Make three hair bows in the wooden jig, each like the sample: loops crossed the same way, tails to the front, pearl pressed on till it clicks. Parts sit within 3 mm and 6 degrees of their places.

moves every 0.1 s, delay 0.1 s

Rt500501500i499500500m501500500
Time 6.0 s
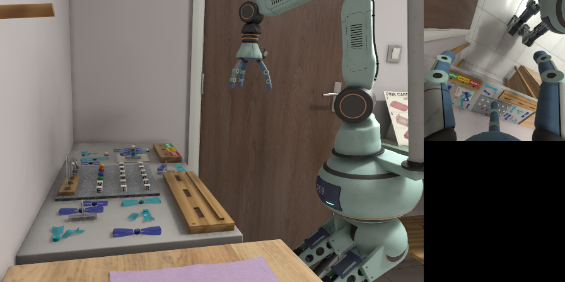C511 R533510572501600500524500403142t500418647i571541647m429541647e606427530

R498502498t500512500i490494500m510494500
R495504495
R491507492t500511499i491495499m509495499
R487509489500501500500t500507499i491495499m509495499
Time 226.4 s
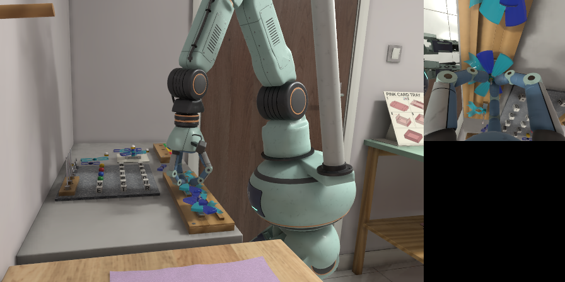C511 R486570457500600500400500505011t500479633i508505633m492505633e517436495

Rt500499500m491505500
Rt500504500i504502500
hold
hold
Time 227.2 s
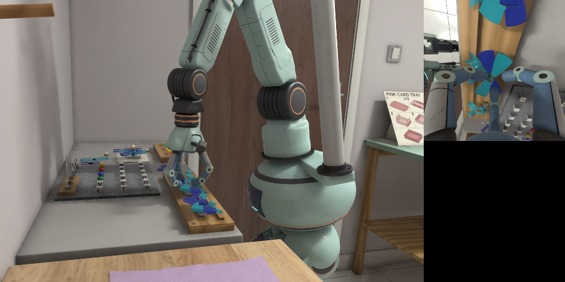C511 R486570457500600500400500505031t500477633i520512633m480512633e517436495

R500495500
R500489501t500498500i502501500m498501500
R500484502
R498483504500499500500
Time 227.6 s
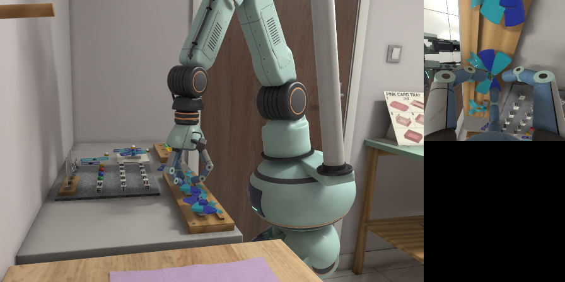C511 R486568457500600500400500505031t500476633i520512633m480512633e519435496

R493486513500497500500
R487491524500494500500
R480495537501489500500
R475498547501486500500
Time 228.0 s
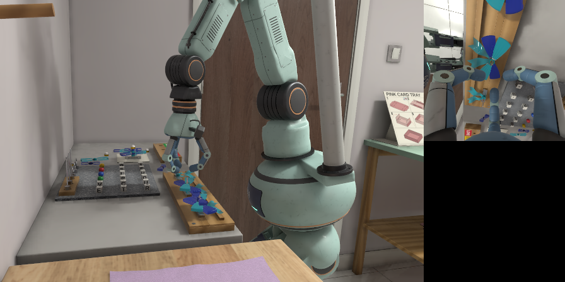C511 R483562462500600500400500500035t500475633i522513633m478513633e523432502

R472500553500482500500
R471500556501479501500
R471500556501477501500
R471500556501475500500
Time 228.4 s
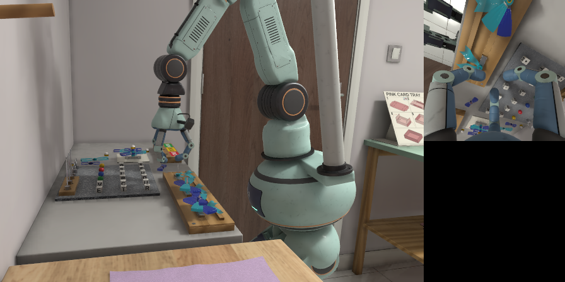C511 R471562484500600499403500474035t500475633i522513633m478513633e522432507

R470500557501474500500
R470500557502473501500
R471500557502472501500
R471500556501471501500
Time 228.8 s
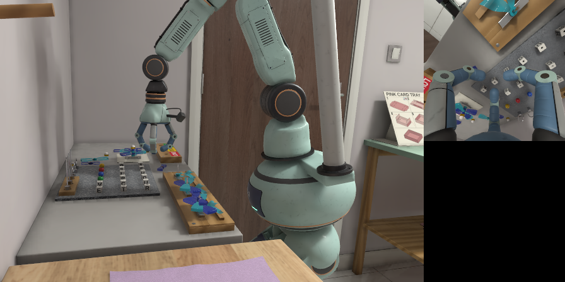C511 R458562508501600499420500440035t500475633i522513633m478513633e516434512

R470501557501470501500
R470501557502471500500
R470500557502472500500
R470500557501472500500
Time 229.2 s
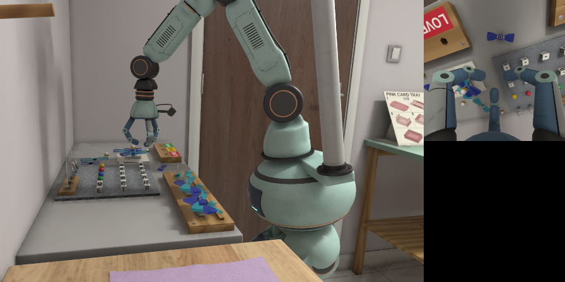C511 R445562531500600499452500412035t500475633i522513633m478513633e506439519

R472501555501474501500
R473501553501476501500
R475500547501480500500
R478500541501483500500
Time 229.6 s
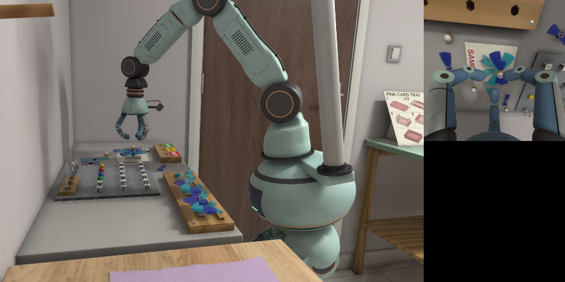C511 R432562555500600499489499401035t500475633i522513633m478513633e496447529

R482502534501487501500
R485503529501489501500
R487507524501491500500
R489512520501493500500
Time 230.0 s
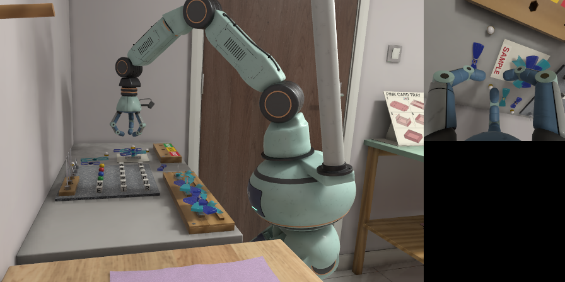C511 R423562570500600500511500401035t500475633i522513633m478513633e490455537

R492518516500493501500
R494522512500493501500
R496523508500495500500
R497521504501496500500
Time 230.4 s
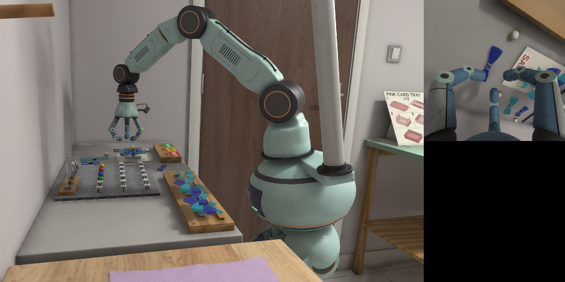C511 R419569577500600500522500402035t500475633i522513633m478513633e485462542

R499515501
R500509500
R500504500
hold
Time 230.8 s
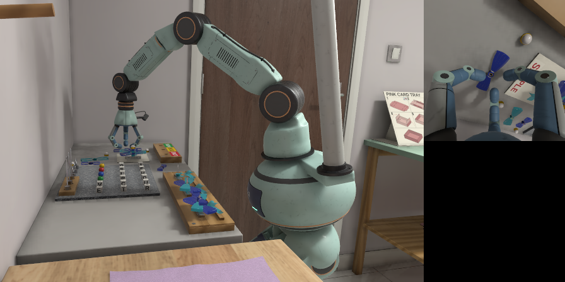C511 R419576578500600500525500403035t500475633i522513633m478513633e482466543

hold
hold
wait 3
R500505500
R499510500
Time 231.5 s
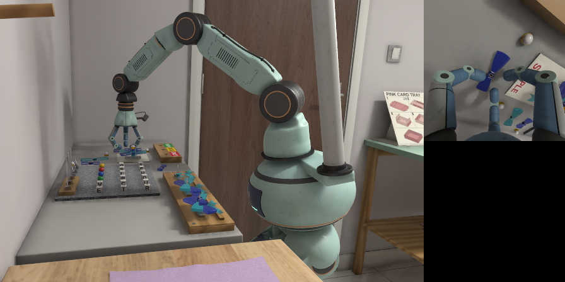C511 R419577578500600501525500403035t500475633i522513633m478513633e482466543

R499510500499499500500
R500508500
R500504500500500500500
R500501500
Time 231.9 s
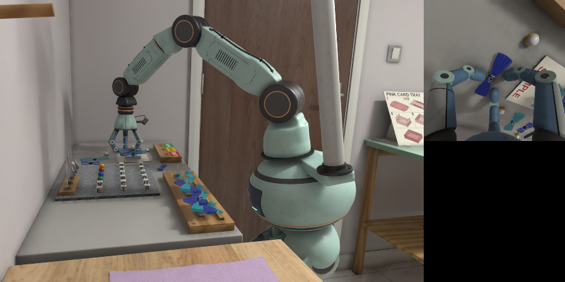C511 R418580578500600500526500403035t500475633i522513633m478513633e481468544

hold
Rt500506500i495497500m505497500
hold
hold
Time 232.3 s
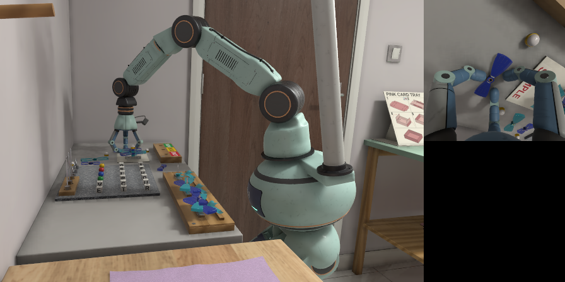C511 R418581578500600500526500403030t500478633i520511633m480511633e481468544

Rt500504500i495497500m505497500
Ri495498500m505497500
Rt500498500i495497500
R500501500i495497500m505497500
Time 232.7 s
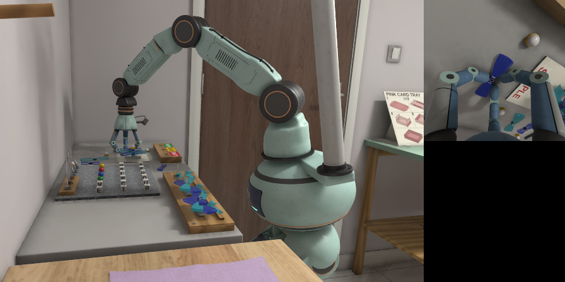C511 R418581578500600500526500403019t500482633i514509633m485509633e481468544

Ri495497500m505497500
Ri495497500m505497500
Ri495497500m505497500
Ri495497500m505497500
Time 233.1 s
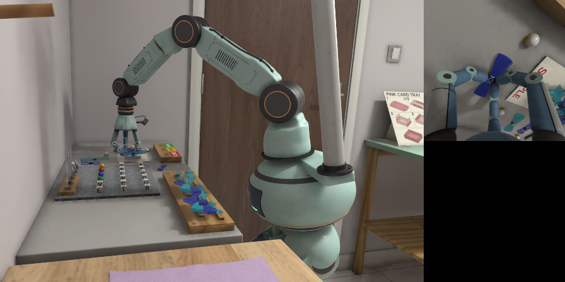C511 R418581578500600500526500403013t500479633i509505633m491505633e481468544

Ri495497500m505497500
Rt500503499i499499498m501499498
Rm501500498
Rt500504499i498499498m502499498
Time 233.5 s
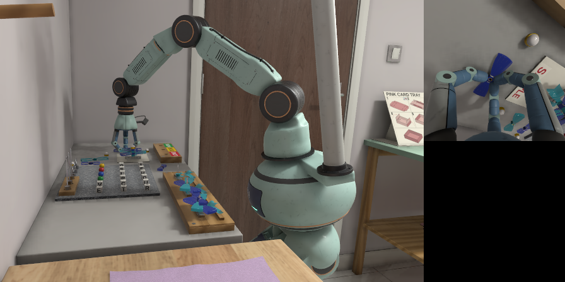C511 R418581578500600500526500403008t500479633i507504633m493503633e481468544

Rm502499499
hold
hold
R500499500
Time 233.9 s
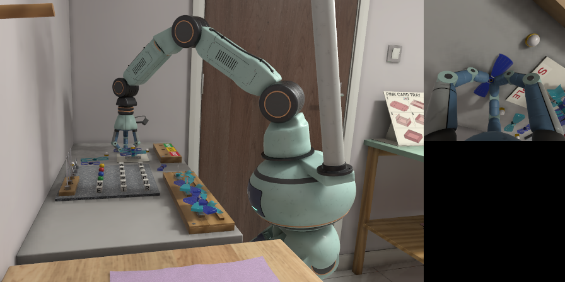C511 R418581578500600500526500403008t500481633i507504633m493504633e481468544

R500497500
R500494500
R500489500500501500500
R501479499500503500500
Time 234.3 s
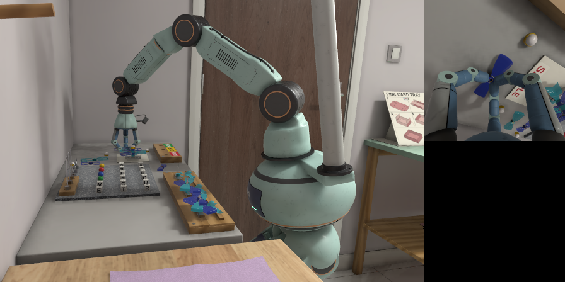C511 R418579578500600500525500403007t500481633i507504633m493504633e481467544

R502471496500504500500
R504470493500505500500
R506472490500506500500
R508478487500506500500
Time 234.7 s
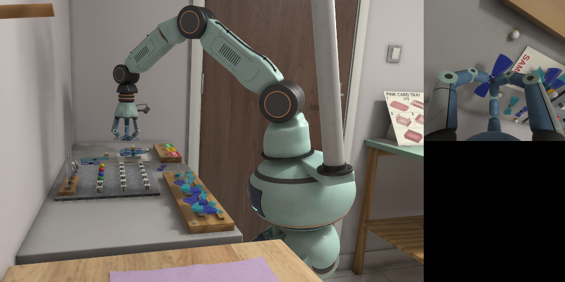C511 R420567576500600500519500402007t500481633i507504633m493504633e485461541

R510483483500506500500
R513489478499507499500
R516494473499508499500
R521498464500511500500
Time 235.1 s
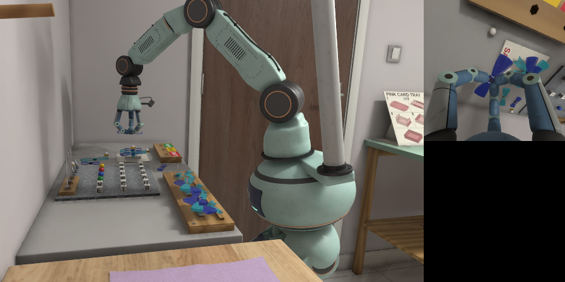C511 R425560568500600500509500400007t500481633i507504633m493504633e491453536

R526499455500515500500
R531500448500518500500
R534500444499520500500
R534500442499521500500
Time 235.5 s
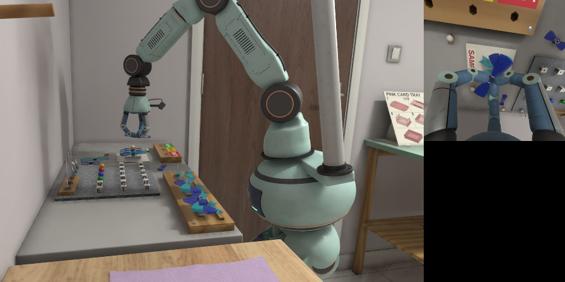C511 R437560549499600501485501401007t500481633i506504633m493504633e500444527

R534500444499521499500
R534500443499521499500
R534500442499521499500
R533500443499519499500
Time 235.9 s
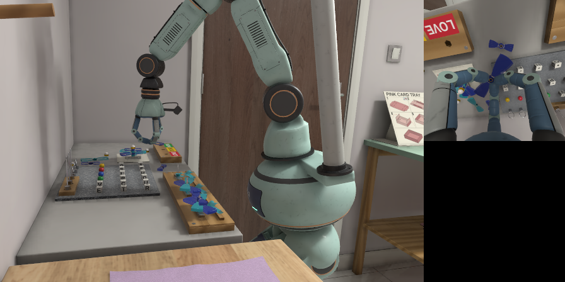C511 R453560524499600501455500411007t500481633i506504633m493504633e512436517

R534500443499519499500
R532500447499516500500
R529500451499514500500
R525501457498511499500
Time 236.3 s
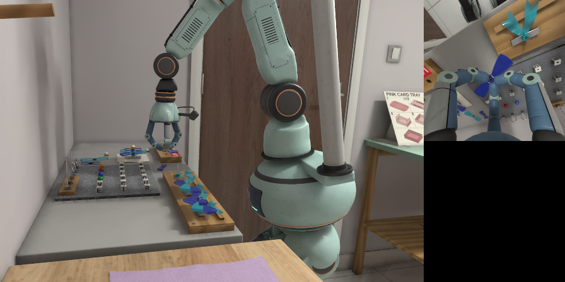C511 R468560501499600501434500425007t500481633i506504633m493504633e523431512

R520502463498508499500
R516504471499506499500
R512506478499504500500
R506507488
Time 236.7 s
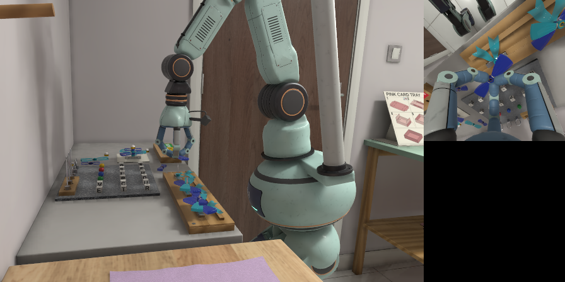C511 R477561487500600501425500433007t500481633i506504633m493504633e526430509

R502507495
R500505499
hold
hold
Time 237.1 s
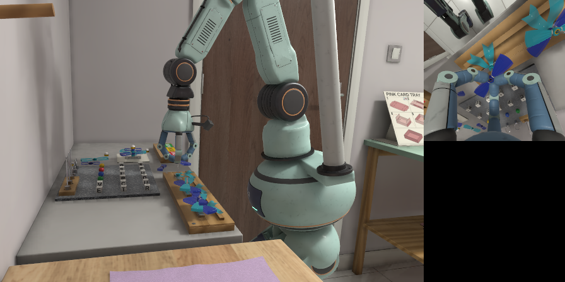C511 R478564485500600500425500434007t500481633i506504633m493504633e525431508

hold
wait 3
R500502500
R499505500500501500500
R499507500
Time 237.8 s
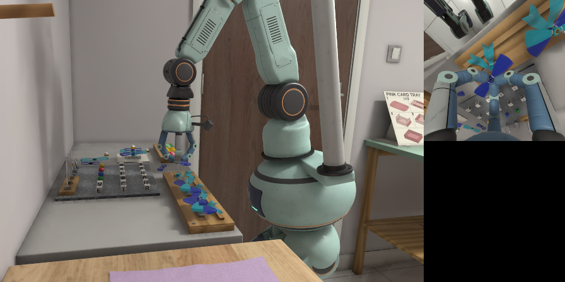C511 R478564485500600500425500434007t500481633i506504633m493504633e524431508

R500507500
R500507500500501500500
R500508500
R500510500
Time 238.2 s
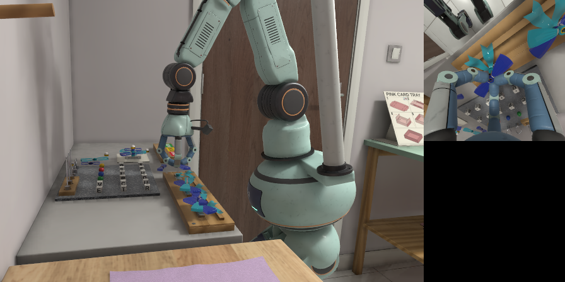C511 R478567485500600500424500435007t500481633i506504633m493504633e521432507

R500511500
R500509500
R500505501
R500503501
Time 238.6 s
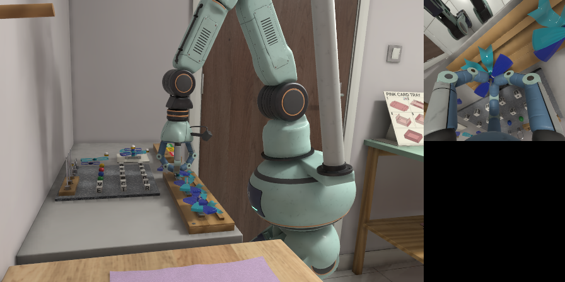C511 R478571485500600500424500435007t500481633i506504633m493504633e518434505

R500501500
hold
hold
hold
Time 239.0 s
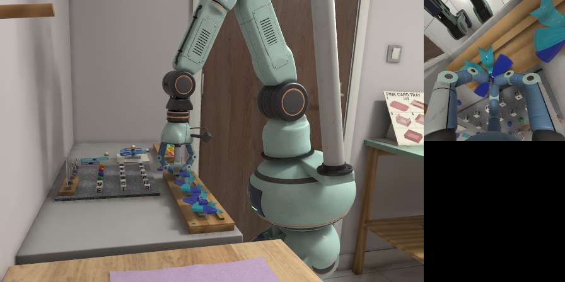C511 R478572485500600500424500435007t500481633i507504633m493504633e517434505

Rt500500499i502501499m498501499
Rt500498500i509504500m492505500
Rt500496500i513507500m488507500
Ri513507500m488507500
